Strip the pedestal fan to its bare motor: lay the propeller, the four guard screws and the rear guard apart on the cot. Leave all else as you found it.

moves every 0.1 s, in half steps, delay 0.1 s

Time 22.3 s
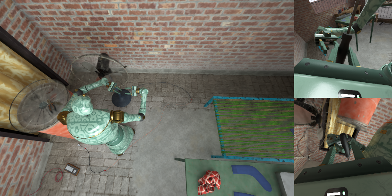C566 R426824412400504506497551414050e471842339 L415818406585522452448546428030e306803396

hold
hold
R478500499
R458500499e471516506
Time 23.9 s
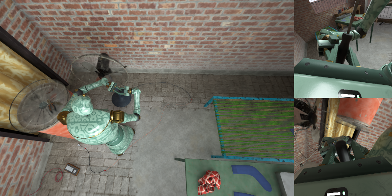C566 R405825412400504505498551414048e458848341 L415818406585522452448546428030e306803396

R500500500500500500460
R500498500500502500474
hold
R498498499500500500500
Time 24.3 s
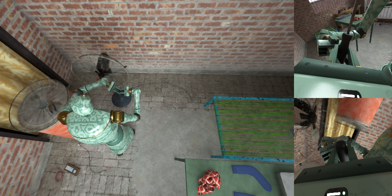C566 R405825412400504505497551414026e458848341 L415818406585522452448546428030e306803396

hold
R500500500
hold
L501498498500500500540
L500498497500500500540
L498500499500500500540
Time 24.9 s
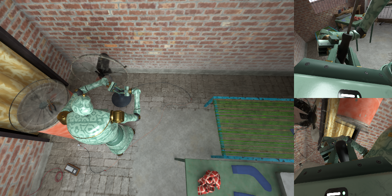C566 R405825412400504505497551414026e458848341 L415818406585522452448546428063e306803396

L499500502500500500526
hold
hold
hold
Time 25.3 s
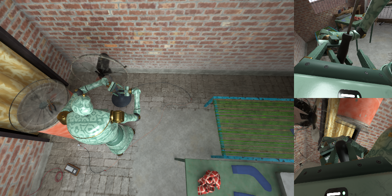C566 R405825412400504505497551414026e458848341 L415818407585522452448546428096e306803396

hold
L496498499
L481494509
L464490519
R498498499 L456488523
L459488522
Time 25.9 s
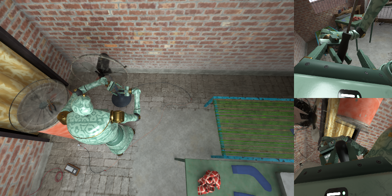C566 R405825412400504505497551414026e458848341 L410817409585522452448546428096e302802396

L475492514
hold
hold
hold
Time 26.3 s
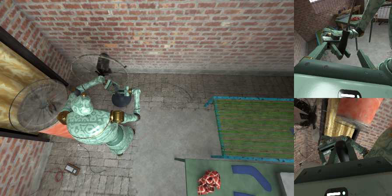C566 R405825412400504505497551414026e458848341 L405816412585522452448546428096e300801396

hold
R518484526505508486500e511490525 L474496516500496500496
R536468553510514473500e527474547 L454496529500490500500
R543460563512516469500 L473512527500480500500
R543460563512518469500 L505534514498470499500
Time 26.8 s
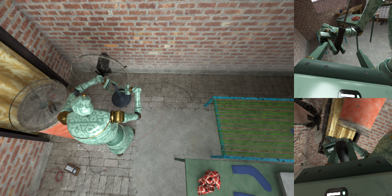C566 R410821419402516512499556417026e463843349 L400815416588522457452546426092e294802395

R547460561514518468500 L522544506498464499500
R546460563514518468500 L525544506500462500500
R546460563512518469500 L523544509500460500500
R544460562512518469500e517454547 L521544508498462499500
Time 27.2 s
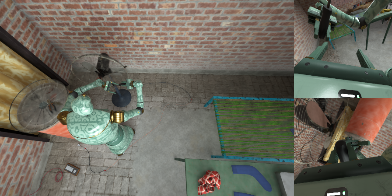C566 R420812433411537527503563422026e470833360 L404825418596521481473546415092e289810391

R540462554514518468500e511458543 L521544508498462499500
R535462547515518469500 L521544508500462500500
R529464538516520472500 L520542507500462500500
R522466531517520473500 L520542507500462500500
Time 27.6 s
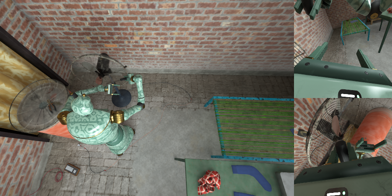C566 R428804444426552542508570429026e473824368 L409834420598520509499545411092e289811390

R514468522520520475500 L519542509500462500500e534454527
R507468515520518475500 L513540512500460500500
R501468508520518475500 L507538515502460501500
R501468506522520476500 L498532516502462501500
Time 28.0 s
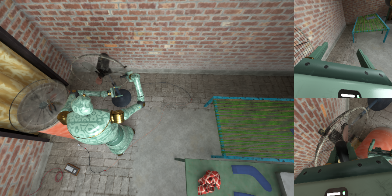C566 R430798449444558560513577437026e473821371 L413843422591520536524544413092e297806394

R499468504522520476500e489498509 L486524519498462503500
R499468504520518475500e488496513 L476516522496462505500
R501468506520518475500 L466508527495464506500
R502468504520520475500 L456502530493464507500
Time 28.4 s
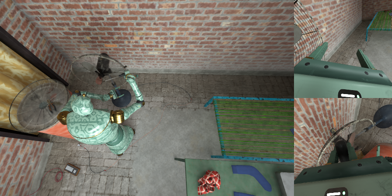C566 R431792450465555575519583448026e471820373 L409848426578522559546543422092e300809393

R500468503520520475500 L443494535491462509500
R500468503520518475500 L436488537491464509500
R500466503520518475500 L430484538493464507500
R500466503520520475500 L430484538493464507500
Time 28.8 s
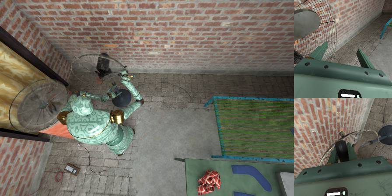C566 R431785451487547587528586458026e469818376 L397847434558531575563541435092e296808393

R500466503520520475500e479498519 L430484538491464509500
R500466503522518476500 L429484537491464509500
R500464500522518476500 L429484537493462507500
R500464500520520475500 L430484535493462507500
